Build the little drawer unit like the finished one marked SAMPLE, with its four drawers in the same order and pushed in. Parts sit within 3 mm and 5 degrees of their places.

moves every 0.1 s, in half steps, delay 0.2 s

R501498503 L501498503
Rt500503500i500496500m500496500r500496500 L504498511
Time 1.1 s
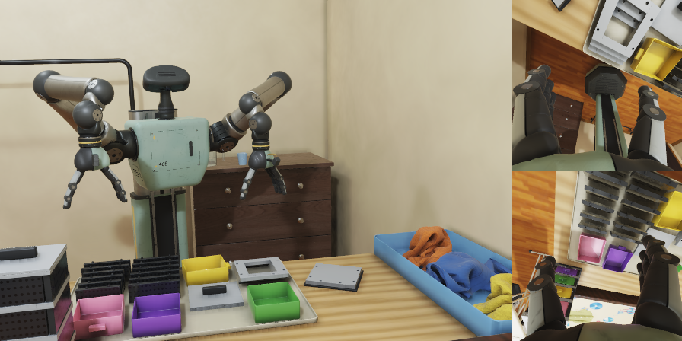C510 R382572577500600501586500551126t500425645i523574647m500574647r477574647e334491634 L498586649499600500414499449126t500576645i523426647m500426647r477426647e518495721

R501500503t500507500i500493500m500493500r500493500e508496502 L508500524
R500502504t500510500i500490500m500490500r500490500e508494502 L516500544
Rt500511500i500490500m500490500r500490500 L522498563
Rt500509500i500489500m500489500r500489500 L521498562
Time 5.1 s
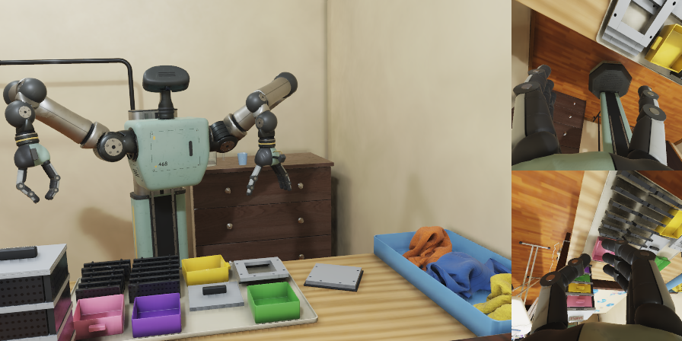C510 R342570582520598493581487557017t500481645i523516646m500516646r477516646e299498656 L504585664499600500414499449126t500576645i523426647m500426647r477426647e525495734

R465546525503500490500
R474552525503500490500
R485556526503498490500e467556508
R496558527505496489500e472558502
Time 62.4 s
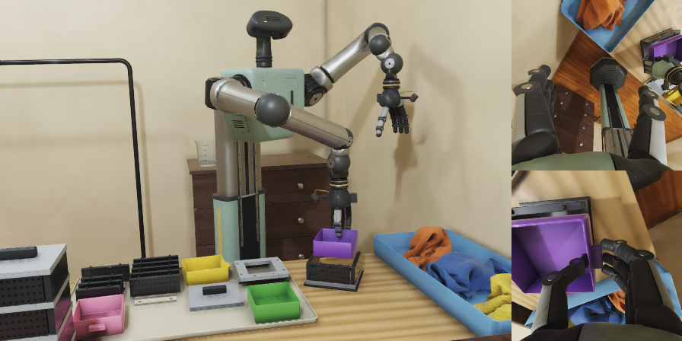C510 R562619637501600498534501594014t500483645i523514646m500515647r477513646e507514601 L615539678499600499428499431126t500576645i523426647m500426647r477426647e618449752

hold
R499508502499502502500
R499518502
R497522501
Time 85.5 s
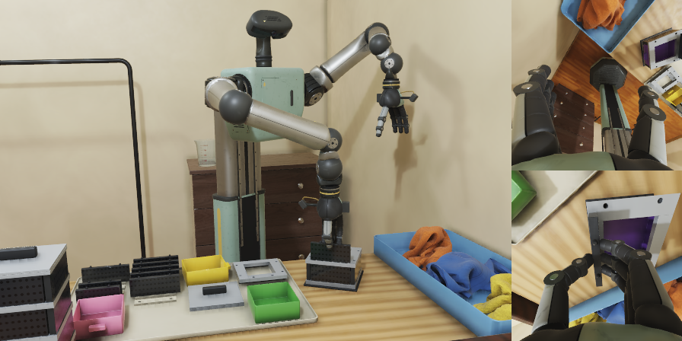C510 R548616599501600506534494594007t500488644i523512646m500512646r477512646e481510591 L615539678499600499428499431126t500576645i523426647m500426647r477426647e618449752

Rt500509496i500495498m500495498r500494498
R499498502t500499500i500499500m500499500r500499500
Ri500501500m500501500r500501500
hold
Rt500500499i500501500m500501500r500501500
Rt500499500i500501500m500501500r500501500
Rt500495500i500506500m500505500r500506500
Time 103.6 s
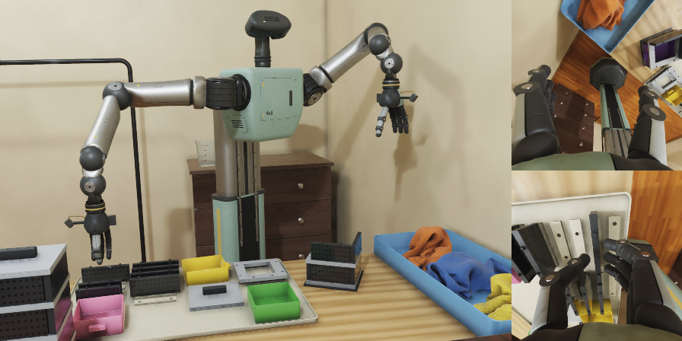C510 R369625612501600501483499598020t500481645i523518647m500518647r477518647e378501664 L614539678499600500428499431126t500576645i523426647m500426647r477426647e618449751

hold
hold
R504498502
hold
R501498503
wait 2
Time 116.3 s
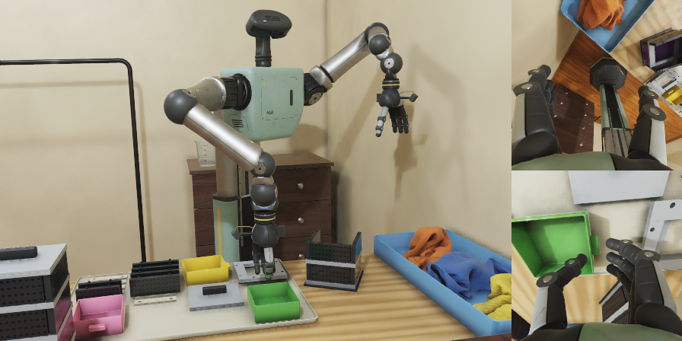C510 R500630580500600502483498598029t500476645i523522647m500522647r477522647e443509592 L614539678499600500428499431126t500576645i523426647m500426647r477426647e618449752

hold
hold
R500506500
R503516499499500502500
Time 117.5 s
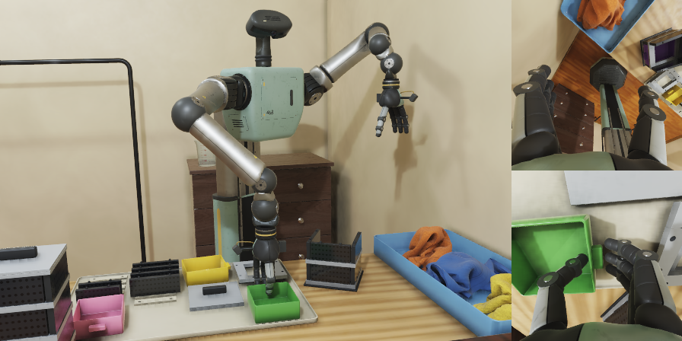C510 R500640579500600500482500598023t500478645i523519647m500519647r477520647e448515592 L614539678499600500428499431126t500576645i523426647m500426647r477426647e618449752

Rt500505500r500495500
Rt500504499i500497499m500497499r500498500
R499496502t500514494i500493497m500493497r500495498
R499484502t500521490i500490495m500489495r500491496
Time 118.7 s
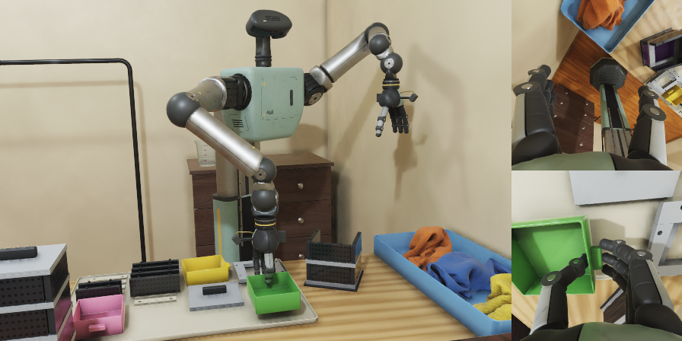C510 R500633579500600501483499598014t500483645i523513647m500514647r477514646e445511592 L614539678499600500428499431126t500576645i523426647m500426647r477426647e618449752

R508462511
R521442521498506499500
R532426534498512499500e509470496
R542414541497516501500
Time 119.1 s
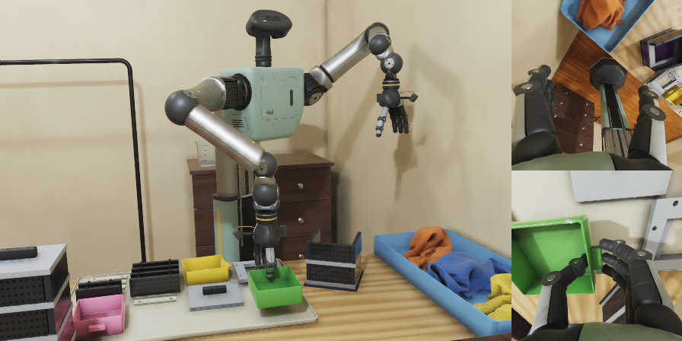C510 R501628580500600501483499599014t500483645i523513647m500514647r477514646e444510592 L614539678499600500428499431126t500576645i523426647m500426647r477426647e618449752

R548412546499518502500
R554422554499518502500
R560432559500518500500
R564444563500518500500
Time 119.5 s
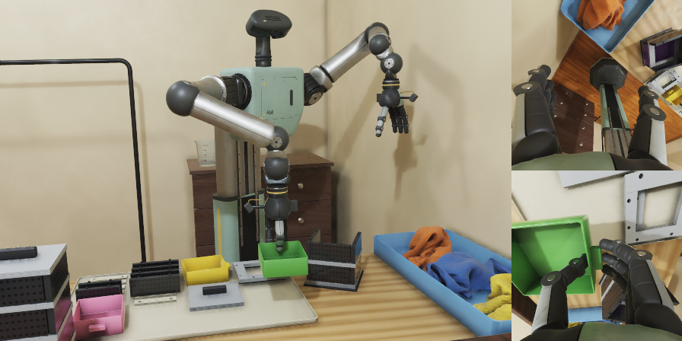C510 R510610589500600499495501600014t500483645i523513647m500514647r477514646e445503591 L614539678499600500428499431126t500576645i523426647m500426647r477426647e618449752

R571448569499518502500e579476490
R571452569499518502500e594456495
R572454570497518501500e597454502
R576462572498518499500e600452510
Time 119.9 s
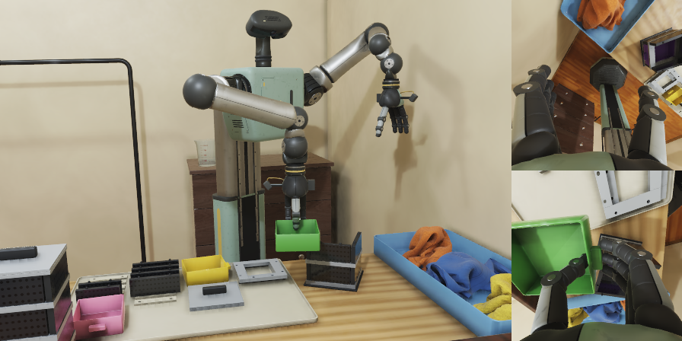C510 R525598603499600499508501600014t500483645i523513647m500514647r477514646e457499589 L614539678499600500428499431126t500576645i523426647m500426647r477426647e618449752

R572478574500520500500e604470516
R575492573500520500500e605492519
R575510573500518500500e609508528
R575518573500518500500e609498537
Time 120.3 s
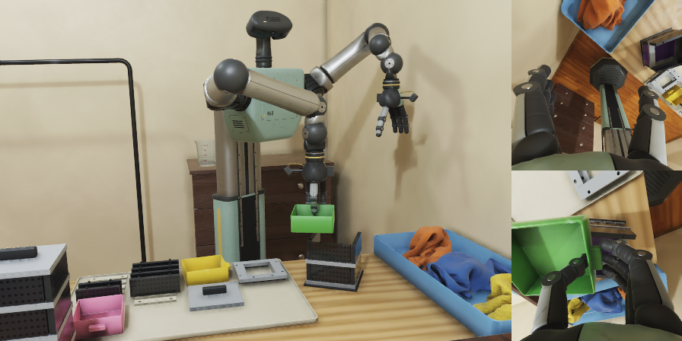C510 R539592616499600498520502598014t500483645i523513647m500514647r477514646e479490591 L615539678499600500428499431126t500576645i523426647m500426647r477426647e618449752

R572518570500516500500e604498543
R561516557498510499500
R542520546
R523522525
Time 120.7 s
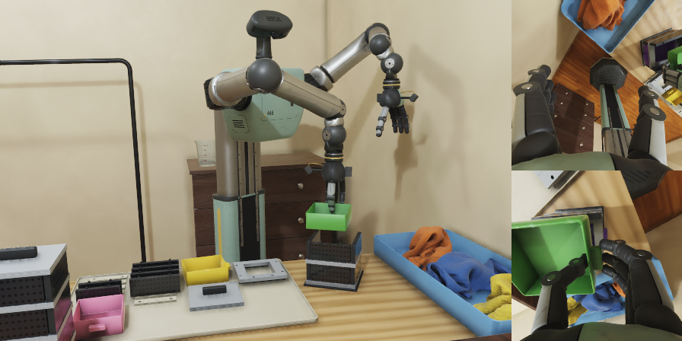C510 R557596633497600498534503594014t500483645i523513647m500514647r477514646e502489598 L615539678499600500428499431126t500576645i523426647m500426647r477426647e618449752

R505526507
R498518499
hold
hold
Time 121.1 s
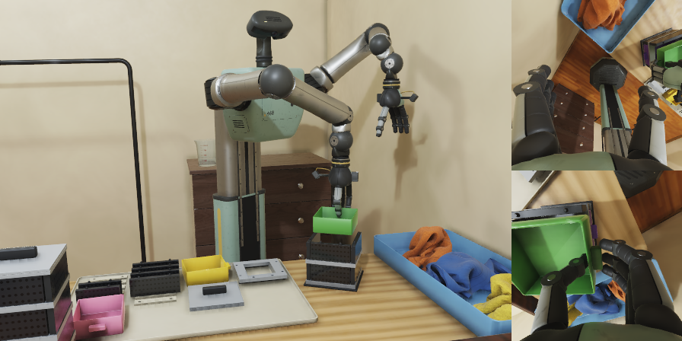C510 R562601637497600498535503594014t500483645i523513647m500514647r477514646e510494602 L615539678499600499428499431126t500576645i523426647m500426647r477426647e618449752

hold
hold
R497498501500502500500
R497504501
R498514499
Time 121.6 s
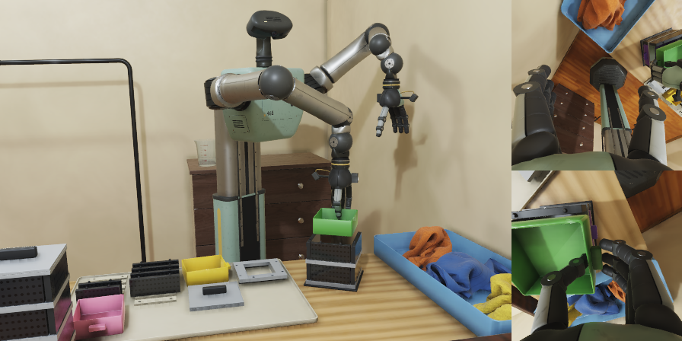C510 R562602637498600498535503594014t500483645i523513647m500514647r477514646e510494602 L615539678499600499428499431126t500576645i523426647m500426647r477426647e618449752

R498522499498500499500
R497522501
R497520501
R497520501
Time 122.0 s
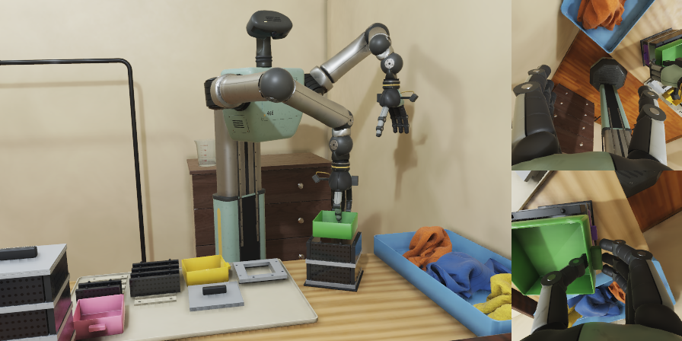C510 R562605637498600498535503593014t500483645i523513647m500514647r477514646e510497602 L615539678499600499428499431126t500576645i523426647m500426647r477426647e618449752

R497528501
R497542501
R498546499e512524508
R497544496
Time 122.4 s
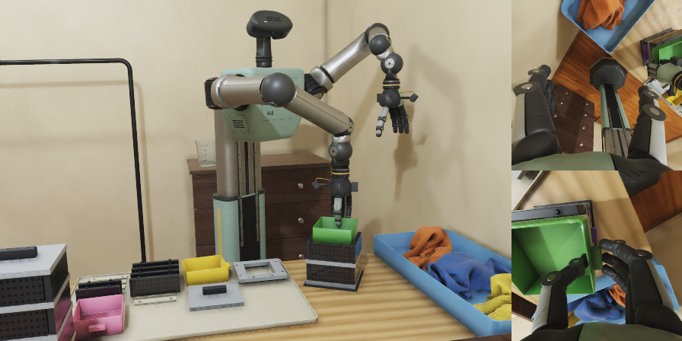C510 R562610637498600498535503593014t500483645i523513647m500514647r477514646e511500603 L615539678499600499428499431126t500576645i523426647m500426647r477426647e618449752

R496530494498500499500
R492518489
R492504489
hold
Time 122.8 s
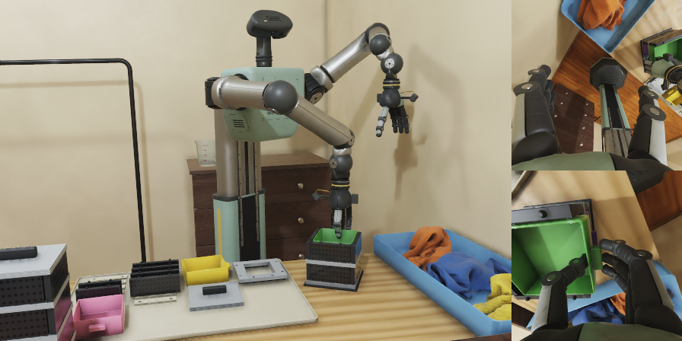C510 R562619636498600498535503593014t500483645i523513647m500514647r477514646e513505604 L615539678499600499428499431126t500576645i523426647m500426647r477426647e618449752

hold
hold
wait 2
R497498501
hold
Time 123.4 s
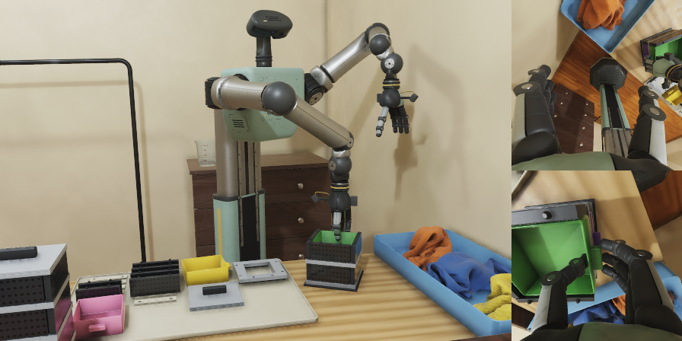C510 R561620635498600497535503593014t500483645i523513646m500514647r477514646e512506603 L615539678499600499428499431126t500576645i523426647m500426647r477426647e618449752

hold
Rt500510496i500495498m500494498r500496499
R498496499t500499500i500499500m500499500r500499500
Ri500501500m500501500r500501500
hold
Rt500500499i500501500m500501500r500502500
R497498501i500501500m500502500
Rt500496500i500506500m500506500r500506500
Rt500491500i500511500m500509500r500508500
Rt500492500i500509500r500508500
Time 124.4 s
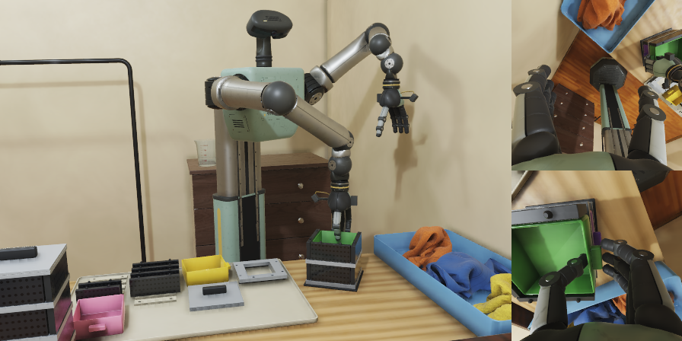C510 R561620635498600497535503593019t500480645i523515647m500516647r477516646e512506603 L615539678499600499428499431126t500576645i523426647m500426647r477426647e618449752

Rt500496500
R497496501t500501500i500501500m500501500r500502500
R497482501t500499500i500501500m500501500r500502500
R494466499t500499500
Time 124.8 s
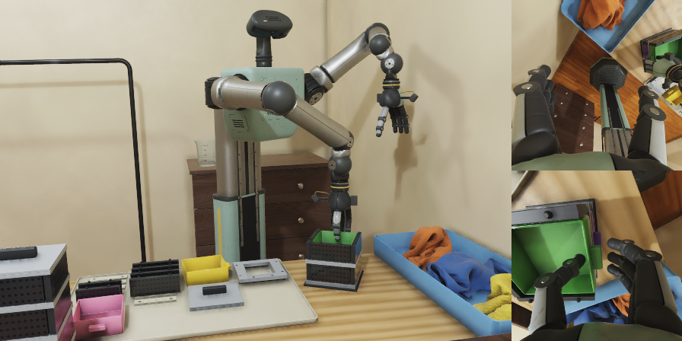C510 R561620635498600497535503593033t500473645i523524647m500524647r477523646e512506603 L615539678499600499428499431126t500576645i523426647m500426647r477426647e618449752

R479452494
R460442487
R442438478502494501500
R428440473503484499500
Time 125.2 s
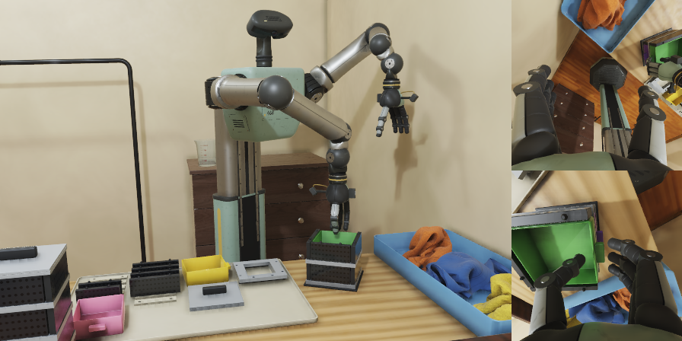C510 R558612634498600497535503593034t500473645i523525647m500525647r477525647e509502601 L615539678499600499428499431126t500576645i523426647m500426647r477426647e618449752

R419464469505478498500e413466468
R416492467505474498500
R412516465505470498500
R409530463507468499500
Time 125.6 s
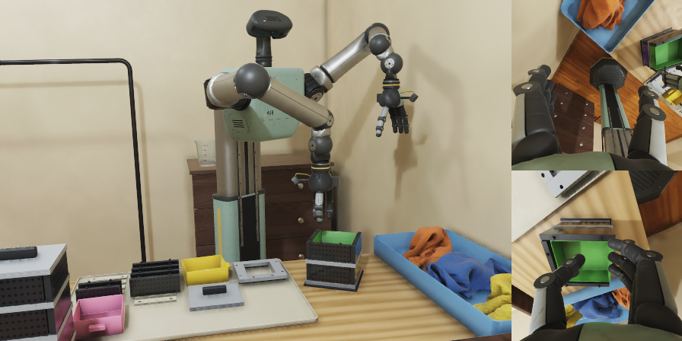C510 R543603627499600500524501597035t500473645i523525647m500525647r477525647e493493594 L614539678499600499428499431126t500576645i523426647m500426647r477426647e618449752

R409538463507468499500e398530485
R409544463506468501500e395542490
R414552466506470501500e403556498 Le500502496
R418558468504472500500e417546505
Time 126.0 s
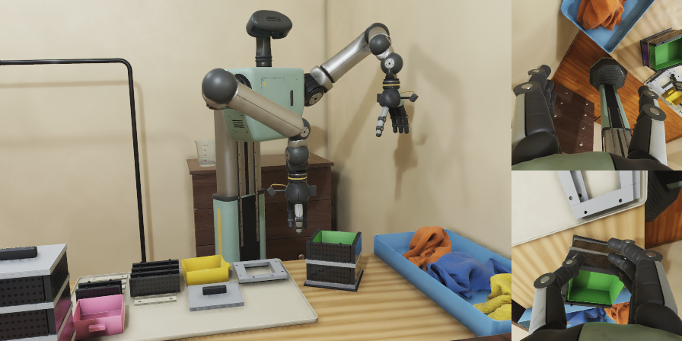C510 R526608620500600504503496600035t500473645i523525647m500525647r477525647e470496589 L615539678499600499428499431126t500576645i523426647m500426647r477426647e618449752

R421560470503480499500e426536510
R424560469500490500500e428538513
R432556475e442532513
R446550482e459524511
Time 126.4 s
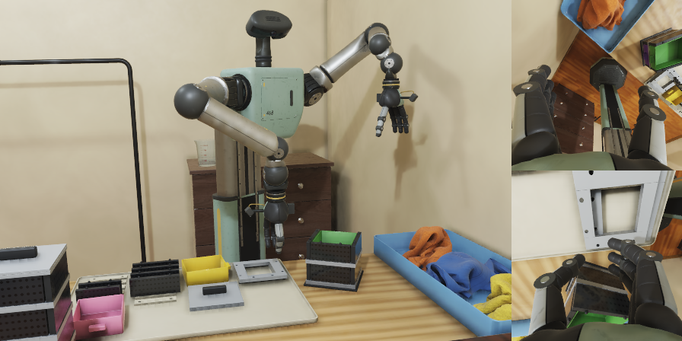C510 R506622612499600508483492598035t500473645i523525647m500525647r477525647e451506590 L614539678499600499428499431126t500576645i523426647m500426647r477426647e618449752

R470540489
R488534496
R499518502
R501504503500500500500
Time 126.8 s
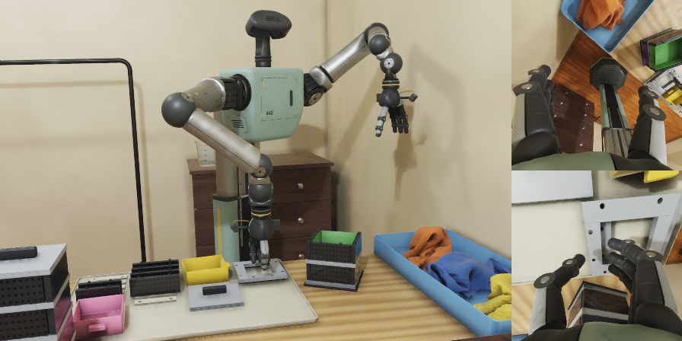C510 R497632609499600508483492598035t500473645i523525647m500525647r477525647e441511593 L614539678499600500428499431126t500576645i523426647m500426647r477426647e618449752

hold
hold
hold
hold
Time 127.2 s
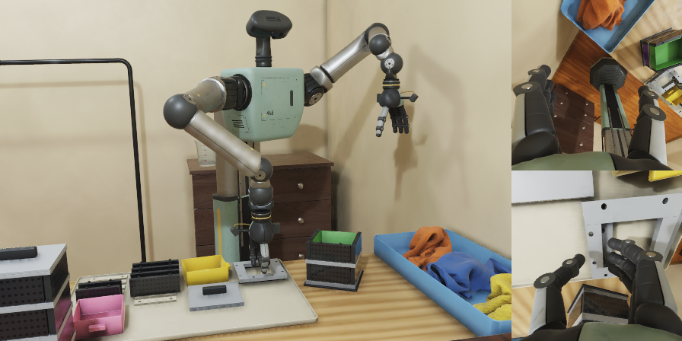C510 R497634608499600508483492598035t500473645i523525647m500525647r477525647e442513593 L614539678499600500428499431126t500576645i523426647m500426647r477426647e618449752

R501498503
hold
R501498503
R501498503
hold
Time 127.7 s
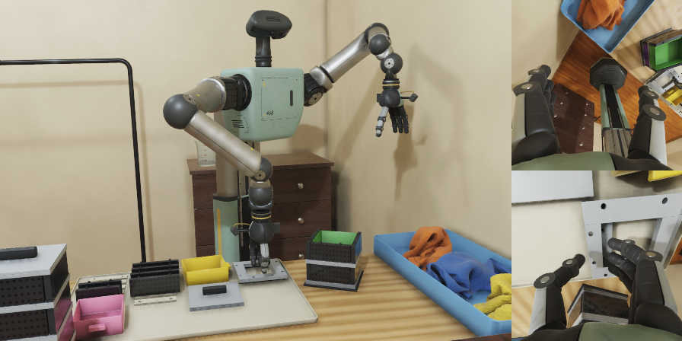C510 R497634608499600508483492598035t500473645i523525647m500525647r477525647e442513592 L614539678499600500428499431126t500576645i523426647m500426647r477426647e618449752

hold
R499514502
R499528502
R497534501
R500530500t500502500i500497500m500497500r500498500
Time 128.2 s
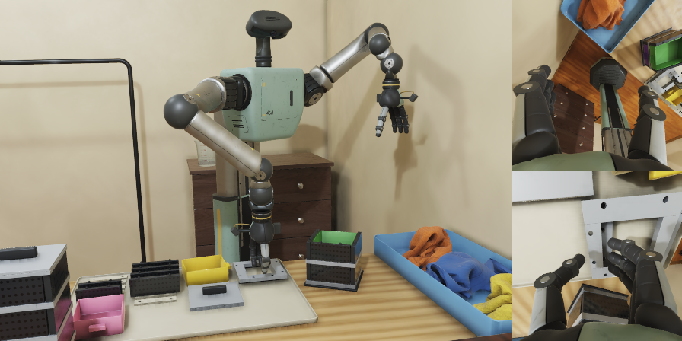C510 R497634609499600508483492598035t500473645i523525647m500525647r477525647e443513592 L614539678499600500428499431126t500576645i523426647m500426647r477426647e618449752

R499520502t500505500i500494500m500494500r500495500
Rt500509500
R499500502t500505500i500494500m500494500r500495500
Rt500505500i500495500m500495500r500495500
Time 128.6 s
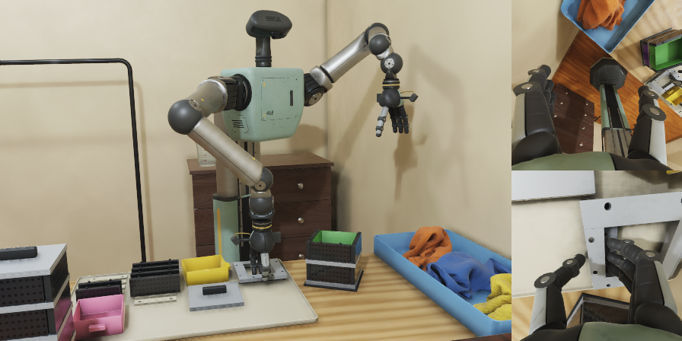C510 R497642608499600508483492598032t500474645i523523647m500523647r477524646e445517592 L614539678499600500428499431126t500576645i523426647m500426647r477426647e618449752

Rt500499500i500499499m500498499r500495500
Rt500505499i500497499m500497499r500498500
R499496502t500515495i500493497m500492497r500495498
R499484502t500523490i500489496m500488496r500491496
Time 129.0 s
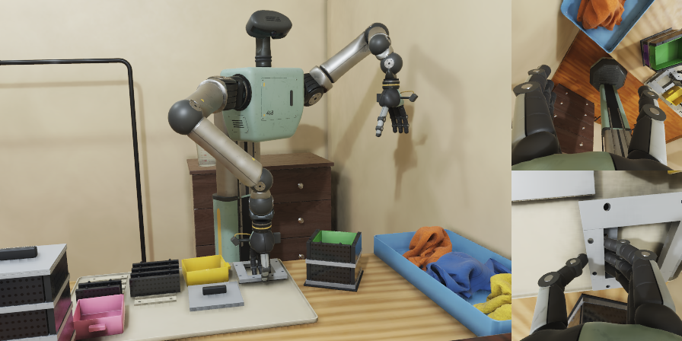C510 R497642608499600508483492598024t500477645i523519647m500519647r477519647e445517592 L614539678499600499428499431126t500576645i523426647m500426647r477426647e618449752

R499470502t500523490i500488496r500490496
R499462502t500521491m500487496
R501464503t500520492r500489496
R501478503
